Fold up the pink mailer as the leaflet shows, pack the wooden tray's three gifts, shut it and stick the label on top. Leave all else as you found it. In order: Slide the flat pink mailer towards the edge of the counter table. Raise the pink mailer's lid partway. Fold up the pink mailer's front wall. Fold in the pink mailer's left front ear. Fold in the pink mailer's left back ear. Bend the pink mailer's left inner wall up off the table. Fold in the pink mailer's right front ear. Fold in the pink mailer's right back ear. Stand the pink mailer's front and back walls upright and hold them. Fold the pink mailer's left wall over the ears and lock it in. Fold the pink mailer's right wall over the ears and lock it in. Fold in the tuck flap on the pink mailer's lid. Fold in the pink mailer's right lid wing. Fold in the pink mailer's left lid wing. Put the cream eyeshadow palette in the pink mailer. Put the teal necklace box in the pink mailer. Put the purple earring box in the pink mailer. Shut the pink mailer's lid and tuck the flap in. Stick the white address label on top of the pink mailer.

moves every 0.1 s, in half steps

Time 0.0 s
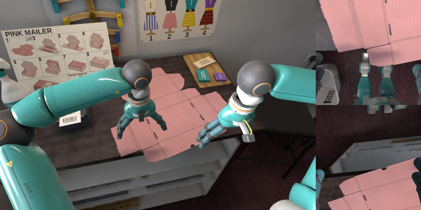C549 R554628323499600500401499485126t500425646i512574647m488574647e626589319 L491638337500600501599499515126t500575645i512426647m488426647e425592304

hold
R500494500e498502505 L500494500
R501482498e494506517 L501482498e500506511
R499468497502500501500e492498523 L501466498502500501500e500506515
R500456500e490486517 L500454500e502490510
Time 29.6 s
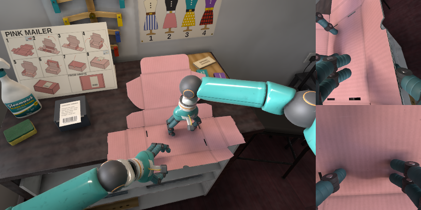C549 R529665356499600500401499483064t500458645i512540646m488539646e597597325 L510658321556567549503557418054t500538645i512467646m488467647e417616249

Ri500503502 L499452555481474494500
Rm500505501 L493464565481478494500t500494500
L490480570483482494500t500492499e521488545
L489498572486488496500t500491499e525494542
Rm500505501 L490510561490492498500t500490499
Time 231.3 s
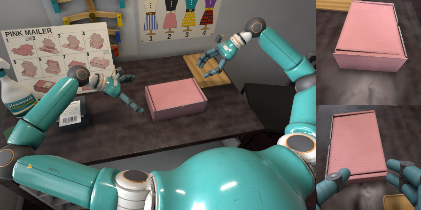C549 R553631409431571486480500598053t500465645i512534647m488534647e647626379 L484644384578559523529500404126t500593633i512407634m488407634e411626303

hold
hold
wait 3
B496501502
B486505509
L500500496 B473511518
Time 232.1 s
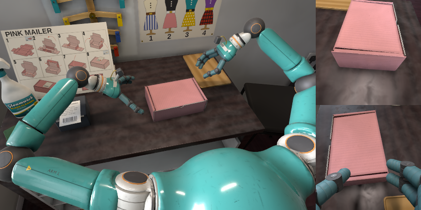C549 R552632408431571485479501598053t500465645i512534647m488534647e645626377 L483644381577559524530500405126t500593633i512407634m488407634e410626299

R498494490 B460516526
B451519531
B448520533
B450519532
B457516528
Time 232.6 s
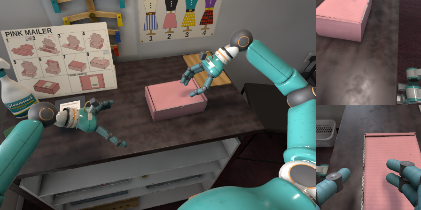C549 R533631378433571477468500595053t500465645i512534647m488534647e629625360 L468644344574559533541500409126t500593633i512407634m488407634e405626255

B468512521
B481507513
hold
hold
hold
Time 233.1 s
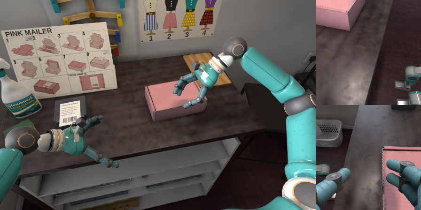C549 R527631368434571474464500593053t500465645i512534647m488534647e625625353 L464644331573559536545500410126t500593633i512407634m488407634e405626239

hold
hold
hold
hold
hold
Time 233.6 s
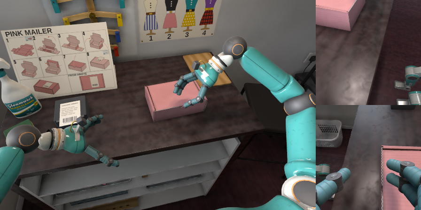C549 R527631368434571474464500593053t500465645i512534647m488534647e625625354 L464644331573559536544500410126t500593633i512407634m488407634e405626239

hold
R508500517495506498500t500507500i500493500m500493500 L486494502508498512500t500493505i500507505m500507505
R516500533491514496500t500512500i500488500m500488500 L471490506516494527500t500488509i500512509m500513509
R519500540489516495500t500512500i500488500m500488500 L464486508518494532500
R520500538489516495500t500512500i500487500m500487500 L465486508518494532500t500488508i500513508m500512508
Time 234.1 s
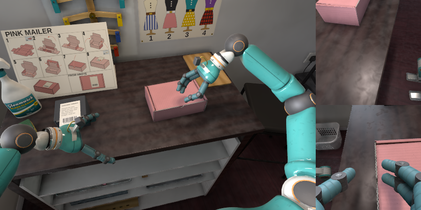C549 R530631374434571475471507596034t500474646i512525647m488525647e625625353 L458642332561566544546516413126t500584640i512415641m488416641e405622236

R518500539489516495500t500512500i500487500m500487500 L465488508518494532500t500488505i500514506m500511506
R518498539490516493500t500504500i500497500m500497500 L464488508518494532500t500489504i500514504m500512504
R518500539490516493500t500508498i500493498m500493498 L464490506517494530500t500491502i500511502m500512502
R518500539489516495500t500503500i500496500m500496500 L465490508517494530500t500496501i500512501m500512501
R518500539489516495500t500507498i500494498m500494498 L466490507518494532500t500498500i500512500m500512500
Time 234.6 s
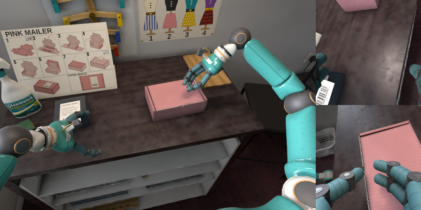C549 R535631384434572478487518597012t500486645i512514646m488514646e623624354 L448639335538572559542543420119t500570646i512434647m488434647e406616231

R518500539489516495500t500514494i500488496m500488496 L465488508518494532500t500496500i500512500m500512500
R518500539489516495500t500502500i500498500m500498500 L466488507519494531500t500491500i500511500m500511500
R518498539490516493500t500507497i500494498m500494498 L466490507519494531500t500490500i500512500m500512500
R518498539490514493500t500493503i500505502m500505502 L464490508518494532500t500490499i500512500m500512500
R518500539491514496500t500495503i500503502m500503502 L465492508516494532500t500491499i500512500m500512500
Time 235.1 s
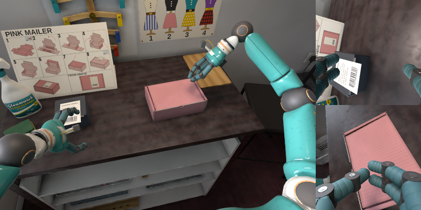C549 R540630395435573479502529596000t500494642i512507645m488507644e620621355 L437636337512568573529568432091t500560646i512452647m488451647e407612225

R518500539489516495500i500504502 L465492508517494530500t500491499i500512500m500512500
R518500539490516493500 L465490508519494531500t500491500i500512500m500512500
R516500538490516493500 L466490507519494531500t500490500i500512500m500512500
R517500536491516496500 L466492507517494530500t500490500i500512500m500512500
R510500522495510498500 L480494504511496518500t500490500i500512500m500512500
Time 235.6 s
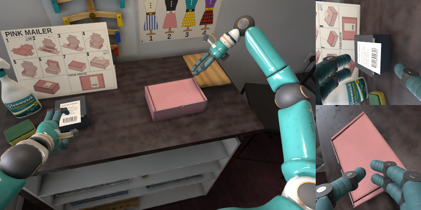C549 R545630406435574482517538591006t500488646i512511646m488511647e614619356 L427633339490555583510584446060t500546645i512468647m488468647e408609221

R504500506 L495498502504498506500t500490500i500505500m500505500
Lt500488500i500505500m500505500
L500500500t500488500m500503500
Lt500488500
Lt500497499i500504499m500504499
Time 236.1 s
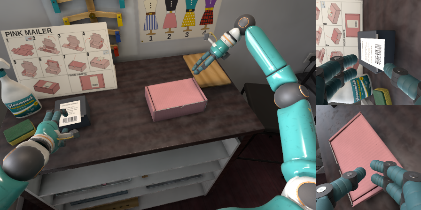C549 R545630406436574482519538590006t500488646i512511646m488511647e614618356 L427633340488553584508585448036t500530645i512476647m488476647e408608221

R499500502 L498500499t500491497i500509497m500509497
L497500501t500499500i500501500m500501500
R499498502 Lt500492499i500504499m500504499
Lt500501502i500495502m500496502
Lt500500501m500497501
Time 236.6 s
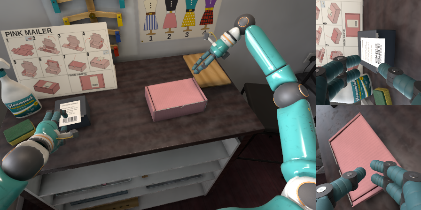C549 R545630407436574482519538590006t500488646i512511646m488511647e613618357 L426633340488553584508585448024t500522644i512481646m488481646e408609221

Li500496501
L497508501508498501500
L497524503520496505500
L497534503528496506500
L498538504531496505500
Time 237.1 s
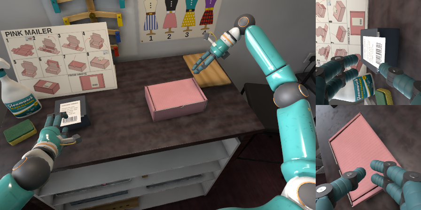C549 R545630407436574482519538590006t500488646i512511646m488511647e613618357 L426637341484541590506591459030t500524645i512477647m488478647e409607218

L498536504529496504500
L500536504531496505500
L499534506530496507500
L499532508530496507500
L498528510528496506500e486556522
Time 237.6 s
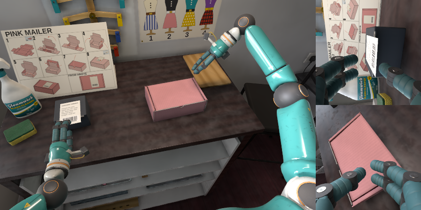C549 R545630407436574482519538590006t500488646i512511646m488511647e613618357 L425646342479514597502599486030t500524645i512477647m488478647e407616221

L495522515521498503500e490554522
Re503494499 L496512524513500501500e492548523
L492508532e494540524
L493504534e497530527
L493506534
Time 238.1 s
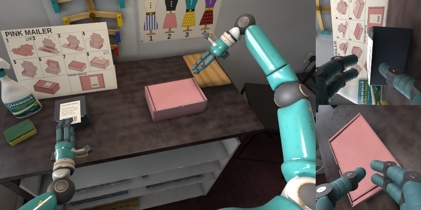C549 R545630407436574482519538590006t500488646i512511646m488511647e613618356 L424650349478504598501600496030t500524645i512477647m488478647e404628227

L493502530
L496502518
hold
hold
Lt500499500i500502500m500502500
Lt500495500i500505500m500505500
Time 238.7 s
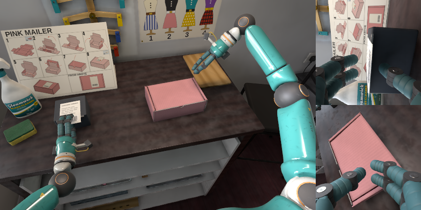C549 R545630407436574482519538590006t500488646i512511646m488511647e613618356 L423650353478504598501600496029t500524645i512477647m488478647e404631231

L500500500502500501500
Lt500495500i500505500m500505500
Lt500495500i500505500m500505500
Lt500495500i500505500m500505500
Lt500495500i500505500m500505500
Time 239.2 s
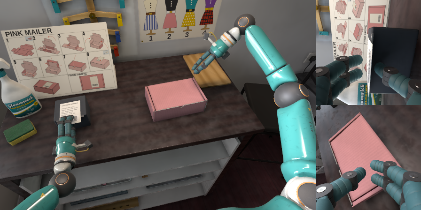C549 R545630407436574482519538590006t500488646i512511646m488511647e613618356 L423650353478503598501600497015t500517645i512484647m488485647e404632231

Lt500495500i500505500m500505500
Lt500495500i500505500m500505500
Lt500495500i500505500m500505500
Lt500495500i500505500m500505500
Lt500495500i500506500m500505500
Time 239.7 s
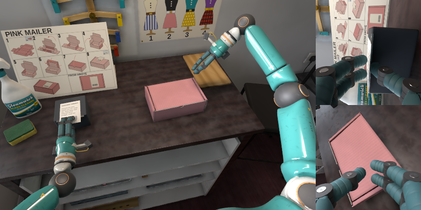C549 R545630407436574482519538590006t500488646i512511646m488511647e613618356 L423650353478503598501600497001t500510645i512491647m488492647e404632231

Lt500499500i500501500m500501500
Lt500492496i500507497m500507497
Lt500482490i500514492m500515492
Lt500475484i500520489m500520489
Lt500476485i500519490
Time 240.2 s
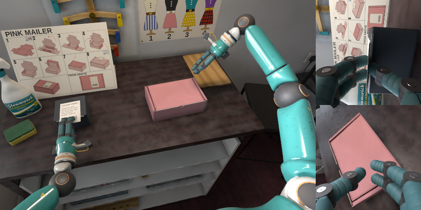C549 R545630407436574482519538590006t500488646i512511646m488511647e613618356 L423650353478503598501600497000t500507645i512494646m488494646e404632231

hold
hold
Lt500478487
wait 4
L501490492
L502476486
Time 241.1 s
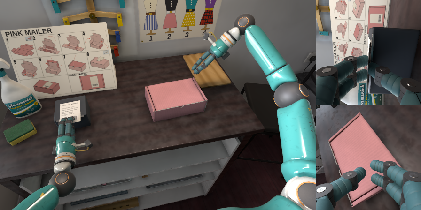C549 R545630407436574482519538590006t500488646i512511646m488511647e613618356 L423650353478503598501600497000t500506644i512495646m488495646e404631230

L505466480
L506462483
L505458485
L505454485
L504446486
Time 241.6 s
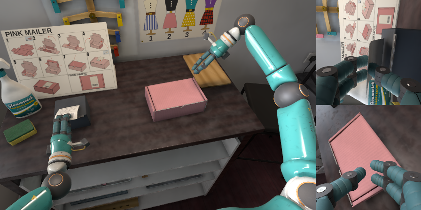C549 R545630407436574482519538590006t500488646i512511646m488511647e613618356 L424639348478503598501600497000t500506644i512495646m488495646e405621226

L507442490
L526452501498500499500
L549466513496500500500
L571484528494500499500e489540568
L587496535493500497500e493554598
